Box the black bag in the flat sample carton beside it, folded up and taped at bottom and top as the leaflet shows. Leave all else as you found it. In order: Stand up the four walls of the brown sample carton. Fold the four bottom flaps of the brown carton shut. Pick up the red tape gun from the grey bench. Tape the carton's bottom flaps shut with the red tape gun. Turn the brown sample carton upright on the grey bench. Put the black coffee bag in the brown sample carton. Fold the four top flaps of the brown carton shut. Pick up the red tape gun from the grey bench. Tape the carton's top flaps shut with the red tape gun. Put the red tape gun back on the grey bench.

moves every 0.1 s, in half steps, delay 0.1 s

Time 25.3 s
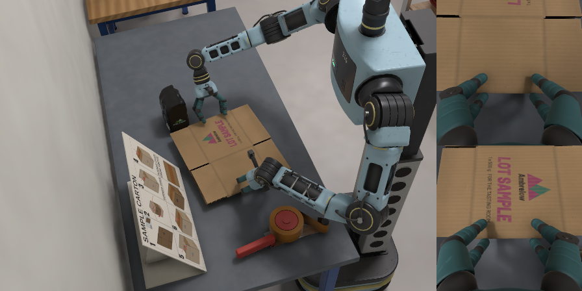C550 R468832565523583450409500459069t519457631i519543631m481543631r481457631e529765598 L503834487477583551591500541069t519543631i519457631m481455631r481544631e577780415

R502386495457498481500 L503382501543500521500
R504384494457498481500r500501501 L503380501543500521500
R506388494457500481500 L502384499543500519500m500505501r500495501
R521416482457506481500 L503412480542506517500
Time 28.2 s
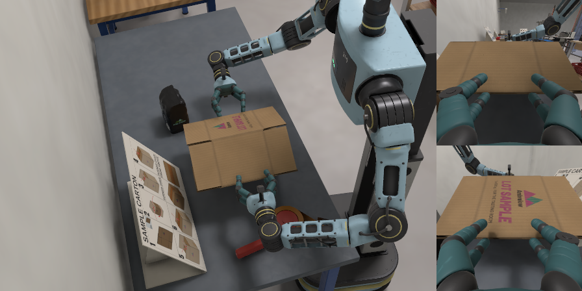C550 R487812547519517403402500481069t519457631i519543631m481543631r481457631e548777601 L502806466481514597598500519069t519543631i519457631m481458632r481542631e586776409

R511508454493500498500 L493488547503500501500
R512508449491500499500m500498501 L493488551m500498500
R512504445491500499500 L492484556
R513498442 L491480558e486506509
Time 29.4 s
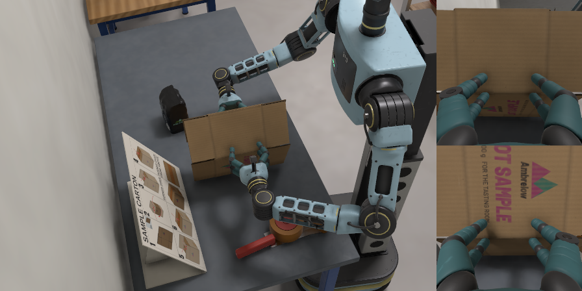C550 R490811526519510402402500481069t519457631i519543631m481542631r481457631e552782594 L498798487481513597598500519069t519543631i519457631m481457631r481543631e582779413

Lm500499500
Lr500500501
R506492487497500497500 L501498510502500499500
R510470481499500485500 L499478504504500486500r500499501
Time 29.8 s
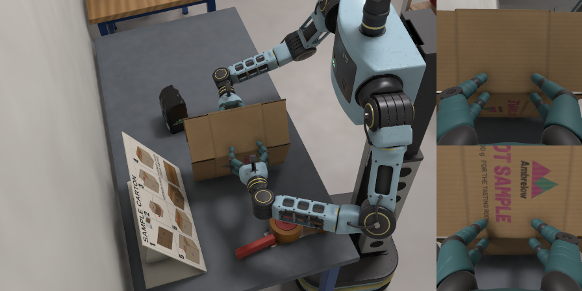C550 R490811526519510402402500481069t519457631i519543631m481542631r481457631e552782594 L498797487481513597598500519069t519543631i519457631m481458631r481544631e582779413

R514444474501502472500m500500501r500501501e512498517 L495452498507502472500m500498500
R519426470503504461500 L490436491509504461500
R520418467503506454500 L490430489510504456500
R520422467504506452500 L488434489511504454500r500498501
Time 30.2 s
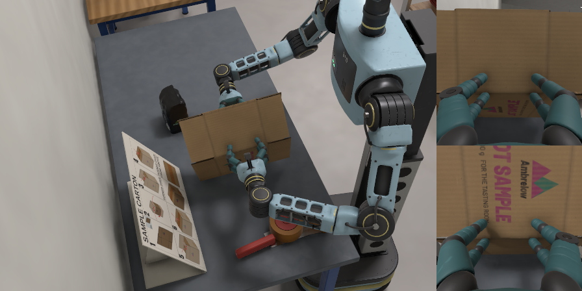C550 R492804524519511402403514482069t519457631i519543631m481542631r481457631e553782596 L497790485484513598597485517069t519543631i519457631m481457630r481544631e580777410

R518426468502506451500 L488442489511504454500m500498501
R517436471502506451500m500501501 L486454490509502454500
R517446471502506451500 L487464492509502454500
R515454471502506451500 L487474494509502454500
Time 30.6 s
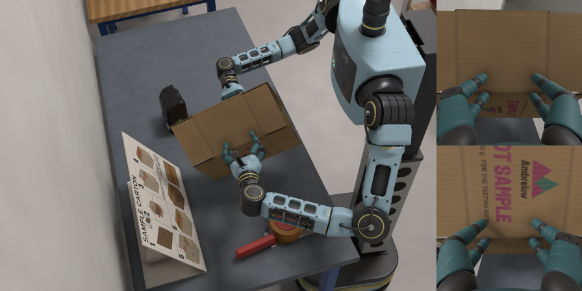C550 R494794521519509402409539486069t519457631i519543631m481543631r481457631e556781600 L495781481490512599591461514069t519543631i519457631m481456631r481543631e575773406

R513460472502506451500 L487482494509504452500
R513468472502508451500 L488490496509504452500
R511474473502508451500 L488498496507504453500m500500501
R510482473502508451500m500499500r500499501 L489506498507502453500
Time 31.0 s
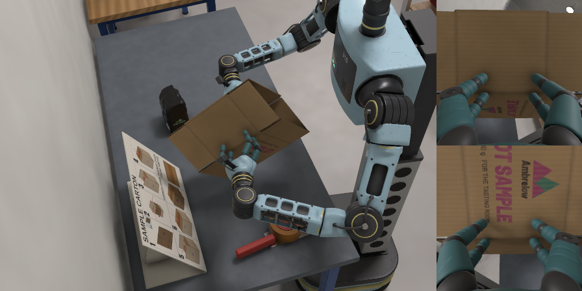C550 R496789519518508402422562490069t519457631i519543631m481544631r481458631e556780602 L492778478496510599578438510069t519543631i519457631m481456631r481543631e570771406

R510488475502508453500 L489512500507502453500
R508496476502508453500 L488520502507502453500m500501501
R507502476502508453500 L488528502507502453500
R505508477502508451500r500499501 L491536503504504452500
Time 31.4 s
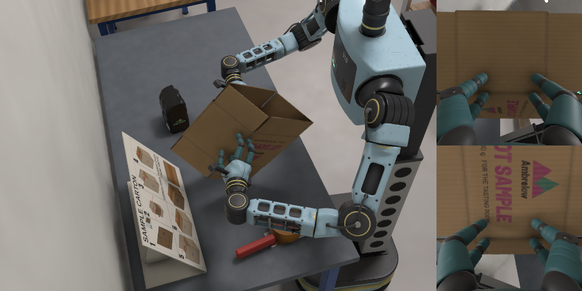C550 R497788516517505402442581494069t519457631i519543631m481543631r481458631e557780603 L489780475500507600558418505069t519543631i519457631m481456631r481542631e564770407

R505514479502508451500 L491542505504504452500r500500501
R503522480502510451500r500498501 L492548507504504452500m500502500
R503528480502510453500 L492554507504504452500
R502534482502510453500 L494562508502504453500
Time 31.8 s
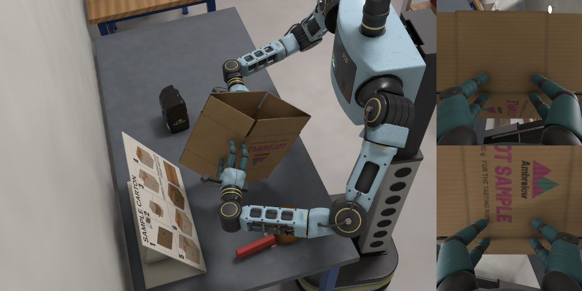C550 R498791515515503401462593497069t519457631i519543631m481543631r481457631e558780603 L487785474504504600538407502069t519543631i519457631m481456631r481543631e561770409

R502540482502508453500 L494568508502502453500m500502501r500500501
R500550483502508451500 L495576510502502453500m500502501
R500556483502508453500r500498500 L498580511500502453500
R499552485502508465500 L500570511500502464500
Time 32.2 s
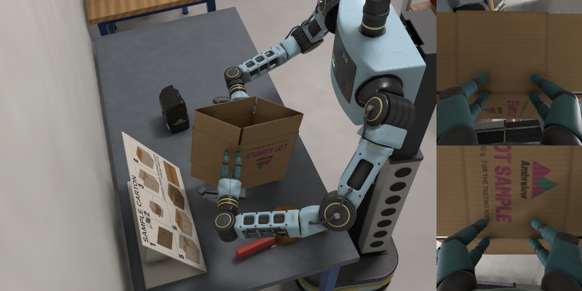C550 R498798514513501401487599499069t519457631i519543631m481543631r481457632e559781602 L486796473507501600513401500069t519543631i519457631m481457631r481543631e555772414

R499544485501508478500 L502556512m500502501
R500536487 L505542513
R499530490501506496500 L506534511
R495520504501506497500m500501501 L503524497499496498500
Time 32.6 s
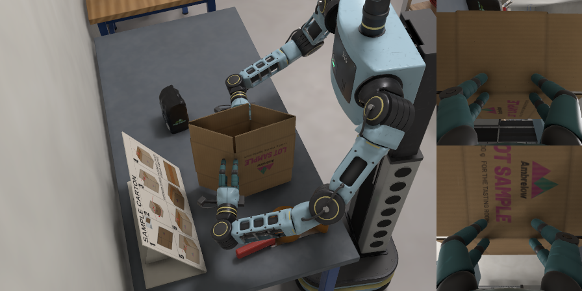C550 R498805514511500401499600500069t519457631i519543631m481542631r481457631e559782599 L485804473508500600500400500069t519543631i519457631m481457631r481543631e550772420

R487510522500508500500 L498514482500492500500r500499500
R481504541500512500500 L489506462500484500500m500502501
R480502556500512500500r500499500 L482502445500476500500m500502500
R479500560500512500500m500498500r500501500e505486526 L480500439500472500500e517494471
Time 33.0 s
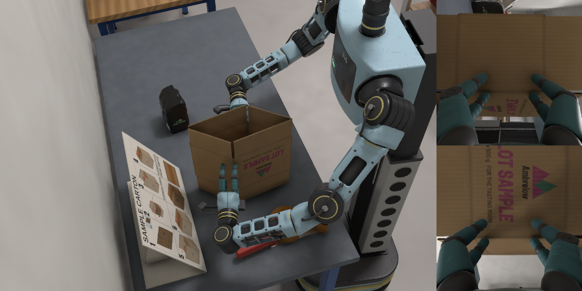C550 R496807517507500400500600500069t519457631i519543631m481544632r481456631e559782599 L484807470504500600500400500069t519543631i519457631m481457632r481543632e550772421

R481500560500510500500 L480498439500472500500
R486500556 L488498443500474500500
R491500552 L496498446500478500500
R497498546 L500498453m500499499
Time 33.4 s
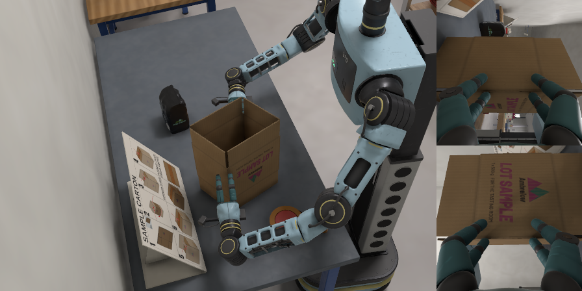C550 R493807526502500400500600500069t519457631i519543631m481543632r481456631e560780603 L480807460490500599500400500069t519543631i519457631m481459632r481542632e553771417

R503498537500502500500 L501498461
R505498526 L502498476
L500498487m500499500
hold
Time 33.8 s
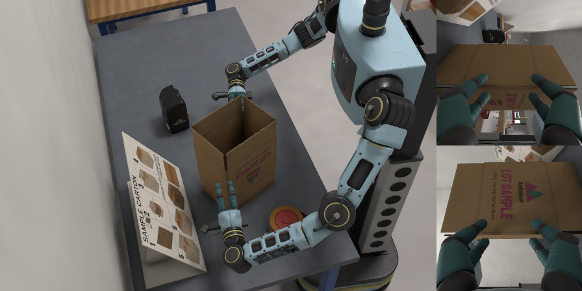C550 R493807532501500400500600500069t519457631i519543631m481543632r481457631e561779605 L480807455485500599500400500069t519543631i519457631m481458631r481542632e555771414

L502498499
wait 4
R503500501 L504498501
hold
hold
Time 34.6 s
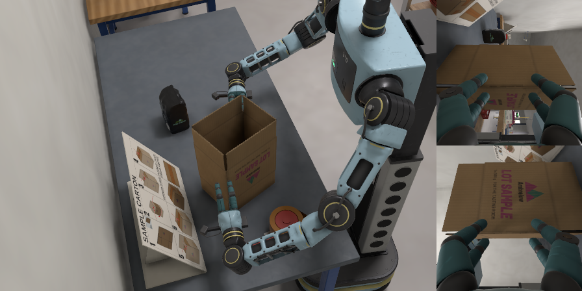C550 R493807532501500400500600500069t519457631i519543631m481543632r481457631e561779606 L480807454485500599500400500069t519543631i519457631m481457631r481542632e555771414

R503500501
hold
hold
R512486517498490524500t500495500i500505500m500505500r500495500 L487484492487506505500t500495500i500505500m500505500r500491499
R522472532498480549500 L471472483474514511500
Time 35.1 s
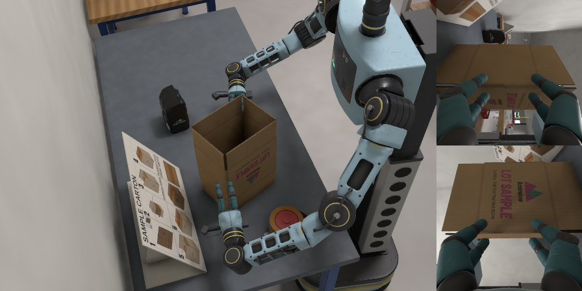C550 R493807532501500400500600500070t519457631i519543631m481543632r481456631e561779606 L480807454485500599500400500069t519543631i519457631m481457631r481542631e555771414

R531460544497474569500 L458460477463520515500t500495500i500505500m500505500r500496500
R534456549495470576500 L453456474457522517500t500495500i500505500m500505500r500496500
R537456551494468579500 L453454474455522516500t500495500i500505500m500505500
R537454551490466580500 L453454476455522518500t500497500m500505500r500495500
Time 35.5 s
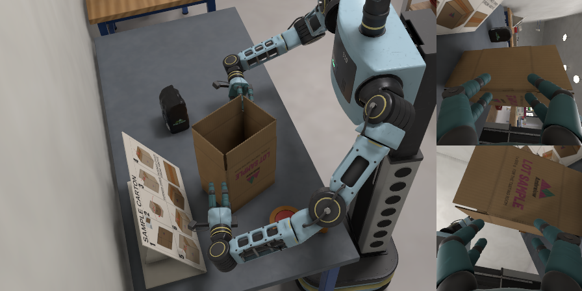C550 R498800539516502401462592496079t519452631i519548631m481548632r481452631e561777609 L473801451496520598510403521054t519535631i519464631m481464631r481534631e546763413

R536454549490466580500 L457454479455522518500t500490499i500516498m500516498r500484498
R538456546488466579500 L459452485455524518500t500497500i500505500m500505500r500495500
R535456545488466579500 L462452488455524516500t500501500i500499500m500498500r500504500
R536456542485464577500 L463452492455524516500i500494501
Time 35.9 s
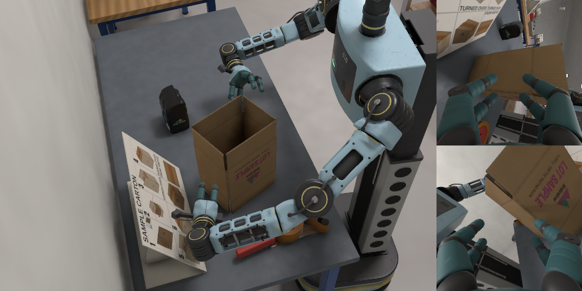C550 R503795546529506405432572484079t519452631i519548631m481548632r481452631e561775612 L467796448503540592521410538040t519529631i519473630m481473630r481526631e539755414

R534456541485462577500 L467454497455522516500
R533458539482462576500 L471454502457522517500
R534458535482462576500e485474524 L475454507457522517500r500501500
R533460533482460574500e484462533 L479454512457524517500
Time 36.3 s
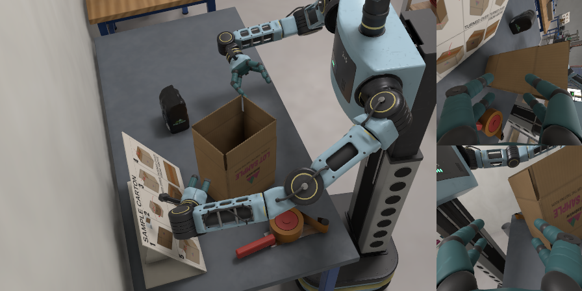C550 R508788552543514411414537465079t519452631i519548631m481548632r481452631e560772614 L462789447510560579534423554049t519533631i519467631m481467631r481533631e532746417

R532460529480460575500e482450540 L483454519455524518500
R530462525479458573500e481446541 L485454524455524518500
R529462522479458571500e483450536 L490454531455522518500
R529464517479456571500e484450533 L493456534457522517500
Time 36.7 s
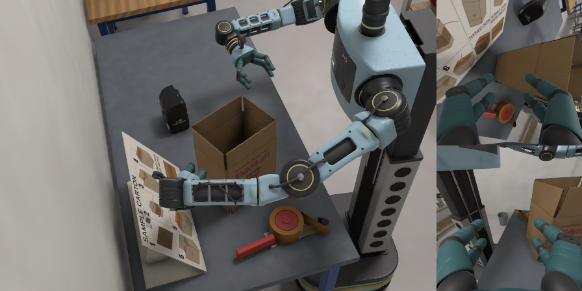C550 R513783557553525419417498445079t519452631i519548631m481548632r481452631e558765620 L459783449512578561548441565049t519533631i519467631m481467631r481533631e529740418

R528464513478456569500e486456526 L499456539457522517500
R527466510478454569500e485454524 L502456542457524517500
R525468506479452567500e486460520 L504456547457524517500
R525470504479452567500e483458519 L505456551457524517500
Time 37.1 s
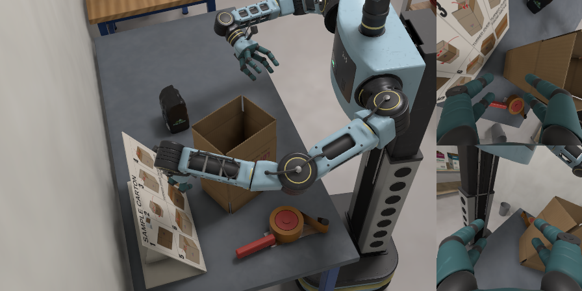C550 R517777559559538429440463430079t519452631i519548631m481548632r481452631e557758625 L458777455511591540561462570049t519533631i519467631m481467631r481533631e527735419

R523472498478450565500e484464514 L509458554457524517500
R521472495478448565500e484462514 L510458558457522515500
R519474489478446563500e482470509 L513456559457522517500
R518474485480446562500 L512460557459522517500
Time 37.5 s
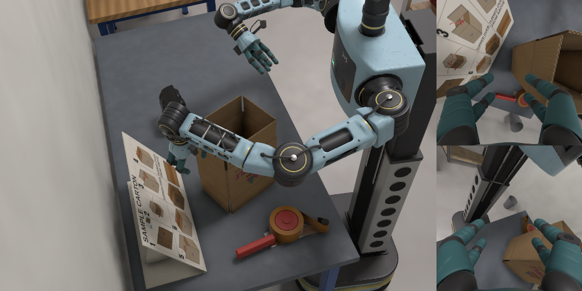C550 R520774559561552440478439424079t519452631i519548631m481548632r481452631e555751628 L458770463506598517572484568049t519533631i519467631m481467631r481533631e525730422

R517476481479444560500e478486497 L510470541471516513500
R517478477481442560500e475490494 L506482523481510507500
R515480471482440557500e470488494
R515482465482440557500e464490487
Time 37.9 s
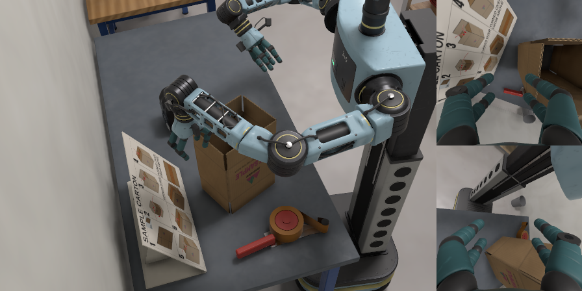C550 R522770557558566452522431431079t519452631i519548631m481548632r481452631e552748628 L459766469500600500578500563049t519533631i519467631m481467631r481533631e522726427

R514482461483438555500e459492485
R513484459485436554500e455494482 L504500499e500494500
R512486455487434553500e447492476
R510486452489434553500e443490471
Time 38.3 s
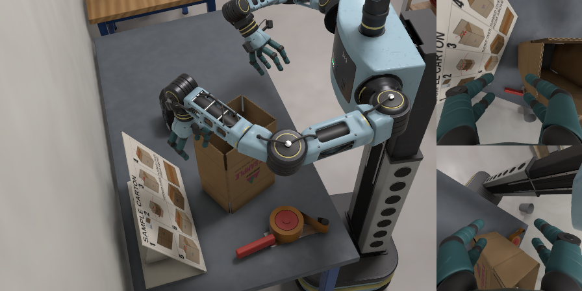C550 R524768551550579464562439451079t519452631i519548631m481548632r481452631e546747627 L459766469500600500578500562049t519533631i519467631m481467631r481533631e522726427

R509488448490432550500e437488465
R508490444492432549500e433482460
R506492440493430547500e428474453
R505492437495428546500e424468448
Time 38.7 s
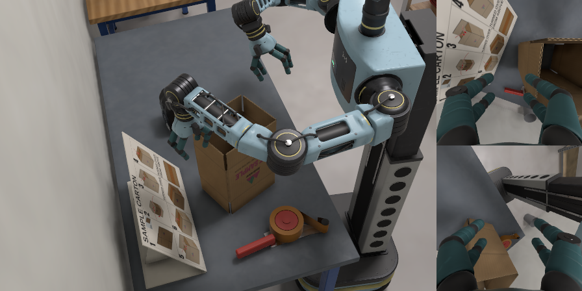C550 R525767544538590477589458482079t519452631i519548631m481548632r481452631e537745622 L459766469500600500578500562049t519533631i519467631m481467631r481533631e522725427

R504492435499428545500e422458441
R504494433501426544500e422452434
R505494430504426541500e423446426
R505496430506426540500e428440415
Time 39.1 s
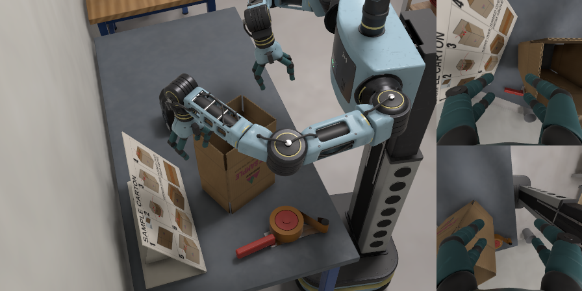C550 R524766534522597488596480520079t519452631i519548631m481548632r481452631e524739613 L459766469500600500578500562049t519533631i519467631m481467631r481533631e522725427

R504496428508426540500e433436407
R503498431511428536500e441428413
R503498450507448527500e462442429
R503498471505470515500
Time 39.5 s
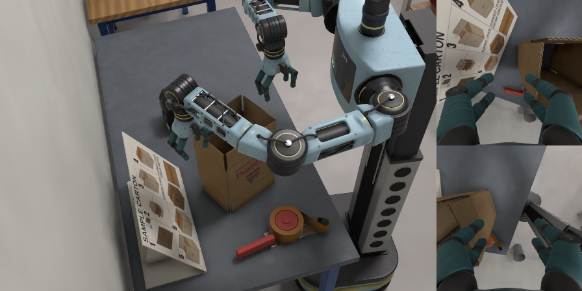C550 R524766523505600499583497555079t519452631i519548631m481548632r481452631e513730599 L459766469500600500578500562049t519533631i519467631m481467631r481533631e522725427

hold
hold
hold
hold
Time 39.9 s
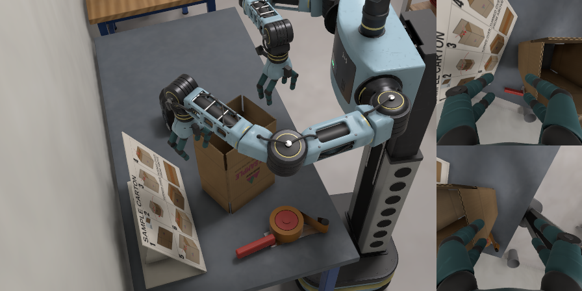C550 R524766521500600500578500562079t519452631i519548631m481548632r481452631e511725594 L459766469500600500578500562049t519533631i519467631m481467631r481533631e522725427

R500524500 L504522501
R497544499500498500500 L510544503500498500500
R491544493 L516544509
R482528485 L523528517
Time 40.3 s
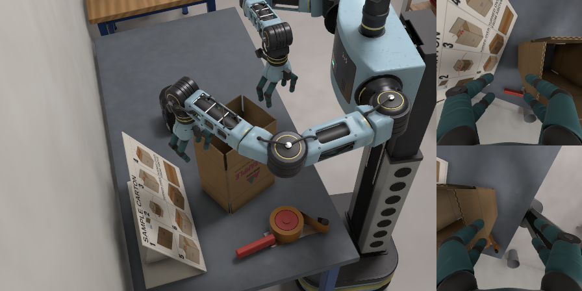C550 R524770521501600500578499563079t519452631i519548631m481548632r481452631e511727595 L460770469500600500578500563049t519533631i519467631m481467631r481533631e522726427

R475514477 L531512523
R469508473 L537508527
R467510472499500503500 L540510530
R466514470 L540516530
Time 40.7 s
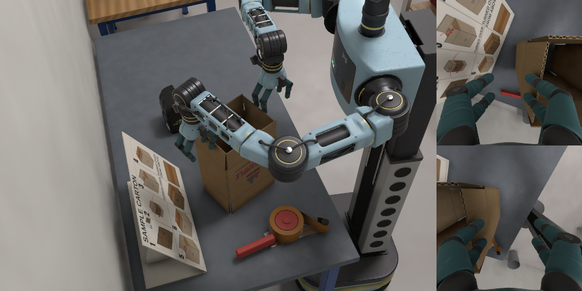C550 R520773518501600500577499563079t519453631i519548631m481548632r481452632e510728593 L464772473500600500578500563049t519532631i519467631m481467631r481532631e523729425

R467522472t500499500 L538522529
R467528472t500498500r500498499 L535528528r500502501
R470534475t500497500 L532534525t500502501
R476538479r500497499 L529540522r500503501
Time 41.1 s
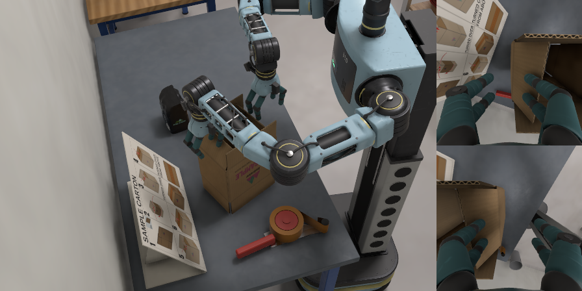C550 R514776513500600500578500563077t519454631i519548631m481548632r481454631e509730589 L470776477500600500578500563047t519531631i519467631m481467631r481531631e524731424

R481542483t500496500 L523544517t500503501r500504501
R485544488 L517546513
R491546493 L512546509e503514501
R496538495t500498499r500500501 L508540504t500502500r500503500
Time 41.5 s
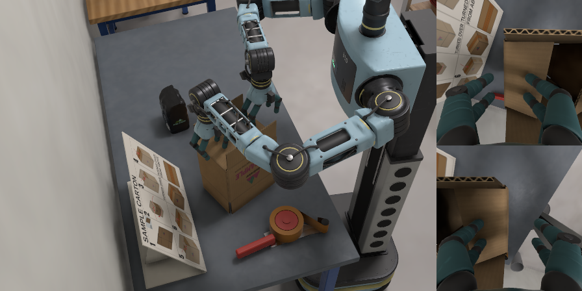C550 R511782511499600500578500563080t519452631i519548631m481548632r481451631e509732587 L473782480500600500578500563050t519533631i519467631m481467631r481533632e524735424

R505504502 L499504498
R514464510t500492499i500507500m500507499r500494500 L490464491
R530436523t500482500i500518500m500518500r500481500 L475436477r500501500
R539424531t500485501i500517500r500478499 L468424469501500502500t500497499i500504499m500504499r500496499
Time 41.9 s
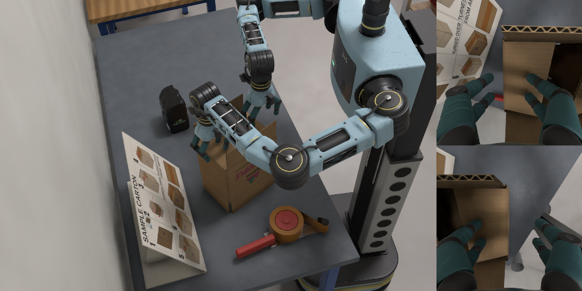C550 R511782511499600500578501563089t519446631i519551631m481551631r481449631e509733587 L472782479500600500578500563051t519535631i519467631m481467631r481535631e525735424

R506418517t500490500r500487499 L497412467509500507500t500493499i500509498m500509499r500489498
R459416493t500496499m500504499r500498499 L537404474518500515500t500491498i500513497m500514498r500485497
R419420474t500500499 L574408480527500522500t500501501i500496501m500497501r500501501
R399428466t500501500e487458458 L592426484531500527500t500504501r500506501e569498397
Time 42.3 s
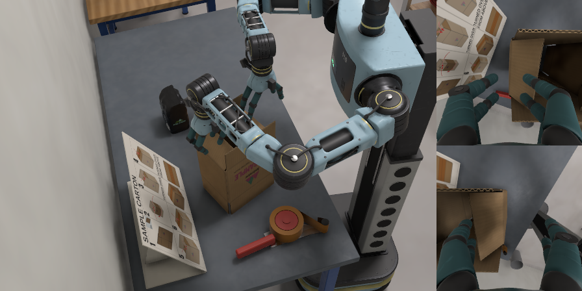C550 R510770513500600500578501563112t519432631i519566631m481566631r481433631e509728589 L472769475496600505578500563035t519528630i519476629m481476630r481525629e526731420

R386450472e489468464 L600452490535500528500
R378474484e491478467 L602474496538500529500i500496500
R373494496e493488469 L604488501540500528500r500502500
R377504501t500501500e493494469 L599494503538500529500
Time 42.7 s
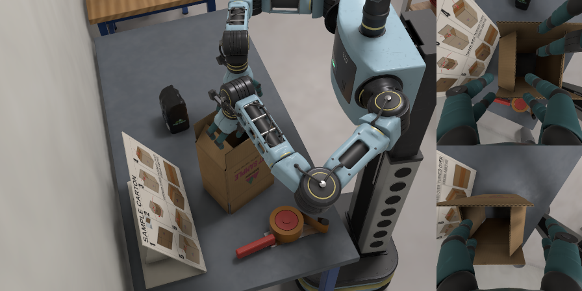C550 R490762508501600500577499563112t519433631i519566631m481566631r481434631e507722581 L488761474478594526577501563049t519533631i519467631m481468631r481532631e542732400

R410506504e496498476 L575498503528502520500
R448504504e497500484 L546498503517502511500
Re500498494
hold
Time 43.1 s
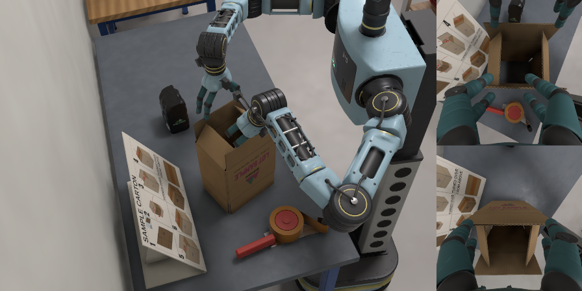C550 R479763509501600500578499563112t519434631i519566631m481566631r481434631e506722579 L497760474470588537578500563049t519533631i519467631m481468631r481533631e553733393

hold
hold
R496498495 L496498495
R492502490500502500500 L494500489503502501500
